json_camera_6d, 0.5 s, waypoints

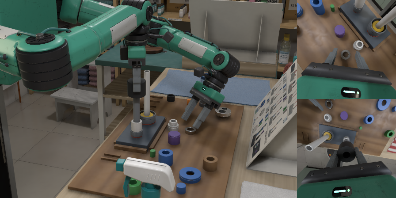R -35 -44 1178, 0 92 39, 7 39 -92, 51. L 137 68 1297, -52 85 8, -44 -35 83, 58. Base. Camera 619, 1 -92 -39
{"right": {"position": [-0.035, -0.044, 1.178], "rotation": [0.998, -0.021, 0.062, 0.065, 0.389, -0.919], "gripper": 0.051}, "left": {"position": [0.137, 0.068, 1.297], "rotation": [-0.732, -0.390, -0.558, -0.445, -0.346, 0.826], "gripper": 0.058}, "base": [0.000, 0.000, 0.000]}

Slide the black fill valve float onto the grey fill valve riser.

{"right": {"position": [-0.036, -0.034, 1.183], "rotation": [0.998, -0.021, 0.062, 0.065, 0.389, -0.919], "gripper": 0.042}, "left": {"position": [0.137, 0.076, 1.301], "rotation": [-0.732, -0.394, -0.555, -0.437, -0.354, 0.827], "gripper": 0.052}, "base": [0.000, 0.000, 0.000]}
